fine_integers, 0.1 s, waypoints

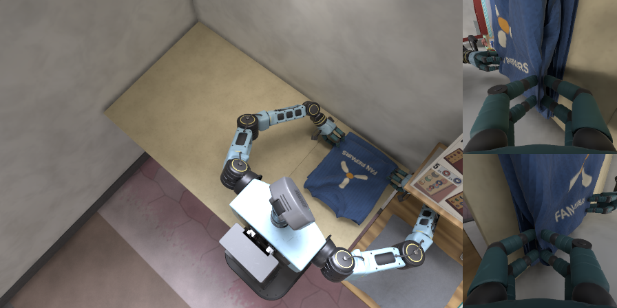R 579 -204 55, 5 75 -66, 5 65 75, 3, tips 19 -11 127, 19 8 126, -19 8 127, -19 -8 127. L 556 66 55, 4 -81 -59, -3 59 -81, 4, tips 19 11 127, 19 -8 127, -19 -10 127, -19 9 127. Base. Camera -130 -108 1700, 18 29 -94, 69 -72 -9
57883,-20350,5476,988,28304,12894,272,1867,-1134,12743,1857,758,12643,-1857,761,12678,-1857,-818,12699,55647,6600,5506,-749,27790,-14158,361,1854,1138,12729,1857,-844,12692,-1857,-990,12743,-1857,936,12718,0,0,0

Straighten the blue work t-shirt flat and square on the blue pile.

57788,-20320,5207,970,28303,12922,0,1867,1340,11369,1857,-2466,10218,-1857,-2509,10244,-1857,2507,10167,55660,6529,5165,-746,27859,-14043,0,1803,-1162,11398,1857,2442,10253,-1857,2493,10205,-1857,-2474,10174,-48,3,0
